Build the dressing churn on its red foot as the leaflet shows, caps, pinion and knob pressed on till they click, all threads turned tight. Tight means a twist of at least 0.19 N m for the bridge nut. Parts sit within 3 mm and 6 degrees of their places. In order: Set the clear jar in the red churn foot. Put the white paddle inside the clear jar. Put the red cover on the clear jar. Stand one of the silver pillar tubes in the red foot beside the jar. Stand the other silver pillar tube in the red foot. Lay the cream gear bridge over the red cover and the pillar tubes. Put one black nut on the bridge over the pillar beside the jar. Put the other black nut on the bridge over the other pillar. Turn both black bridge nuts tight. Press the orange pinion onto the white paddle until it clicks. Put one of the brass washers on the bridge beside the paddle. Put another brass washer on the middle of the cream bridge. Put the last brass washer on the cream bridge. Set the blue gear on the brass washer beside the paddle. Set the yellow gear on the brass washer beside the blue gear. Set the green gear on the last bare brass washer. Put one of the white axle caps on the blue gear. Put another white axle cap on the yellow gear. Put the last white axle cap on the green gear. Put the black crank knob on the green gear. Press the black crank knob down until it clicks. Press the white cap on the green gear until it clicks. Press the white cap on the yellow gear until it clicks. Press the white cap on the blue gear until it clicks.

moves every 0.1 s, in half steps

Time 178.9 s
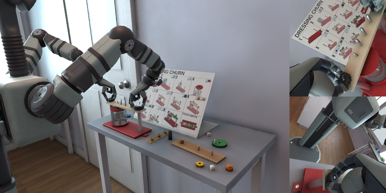C516 R486586499500600500400500500019t512523604i519555605m505554605r491536547e479508442 L448585540500600500406500467009t513474603i521444605m504461603r492464546e366502547

R502500492503556501500 L504496485497558499500
R502500492500552500500 L503496483497556499500
R502500492500540500500 L502496482497542499500
R502500492500526500500 L501496483499530498500i497523491m501498502
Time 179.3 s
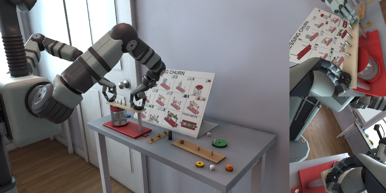C516 R486586499500600501406500535019t511523604i519555605m505554605r491536547e482506432 L448585541500600499400500501009t514474603i520444605m504461603r492464546e361506552

R502500492500520500500 L501496483500524500500
R502500492500520500500e508506483 L499496481498522501500
R502500492502520499500t506530487m499484492 L497496481498522501500
R500500493500520500500 L498496482498520501500i490522490
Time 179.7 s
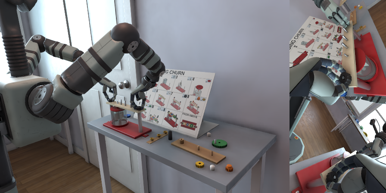C516 R486586499500600501412499548018t512524604i519555605m505554605r491536547e483506428 L449585541500600499401501516009t513474603i528445605m505461604r492464546e360508553

R500500493500520500500 L498496482498514501500
R500500493500520500500 Li489523489m500498501
R500498493500520500500
R500498493500520500500 Li491525489m500496502
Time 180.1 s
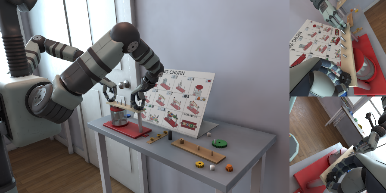C516 R486586499500600501420500560018t512524604i519555605m504554605r491536547e483506424 L449585541500600499402501520009t514474603i517444605m505461604r492464546e360508553

R500500493502518499500 Li499523490
R500500493502516499500
R500498493500510500500
Lt505471486i504524491m501500501
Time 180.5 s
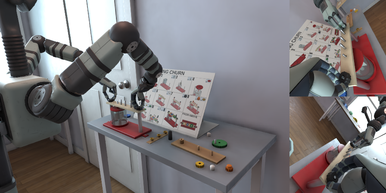C516 R486586499500600501427500569018t512524604i519555605m504554605r491536547e483506421 L449585541500600499402500521008t514473603i513445604m504460604r492464546e360508553

hold
hold
L498496479498526501500t503472486i500526489
L497496481498548501500
